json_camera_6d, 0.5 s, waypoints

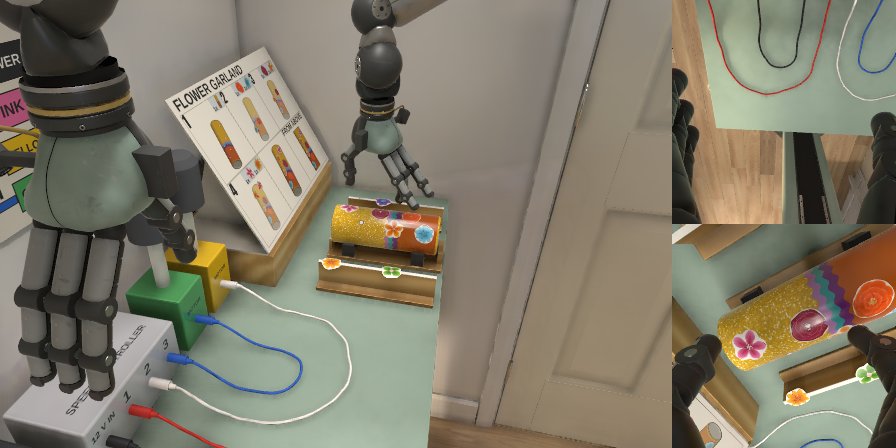R 74 -71 919, 2 81 59, 81 34 -49, 94, tips 0 -57 145, 23 103 129, 0 55 146, -23 98 133. L -159 60 380, 0 86 52, 25 -50 83, 126, tips 0 76 145, 23 -74 147, 0 -74 147, -23 -74 147. Base. Camera 556, 0 -85 -52
{"right": {"position": [0.074, -0.071, 0.919], "rotation": [0.593, -0.480, 0.647, 0.805, 0.335, -0.489], "gripper": 0.094, "thumb": [0.000, -0.057, 0.145], "index": [0.023, 0.103, 0.129], "middle": [0.000, 0.055, 0.146], "ring": [-0.023, 0.098, 0.133]}, "left": {"position": [-0.159, 0.060, 0.380], "rotation": [-0.968, -0.131, 0.215, 0.252, -0.501, 0.828], "gripper": 0.126, "thumb": [0.000, 0.076, 0.145], "index": [0.023, -0.074, 0.147], "middle": [0.000, -0.074, 0.147], "ring": [-0.023, -0.074, 0.147]}, "base": [0.000, 0.000, 0.000]}

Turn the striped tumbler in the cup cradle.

{"right": {"position": [0.094, -0.058, 0.907], "rotation": [0.996, -0.055, 0.076, 0.094, 0.533, -0.841], "gripper": 0.094, "thumb": [0.000, -0.056, 0.145], "index": [0.023, 0.103, 0.129], "middle": [0.000, 0.055, 0.147], "ring": [-0.023, 0.102, 0.129]}, "left": {"position": [-0.158, 0.060, 0.380], "rotation": [-0.968, -0.131, 0.215, 0.252, -0.502, 0.828], "gripper": 0.126, "thumb": [0.000, 0.076, 0.145], "index": [0.023, -0.074, 0.147], "middle": [0.000, -0.074, 0.147], "ring": [-0.023, -0.074, 0.147]}, "base": [0.000, 0.000, 0.000]}
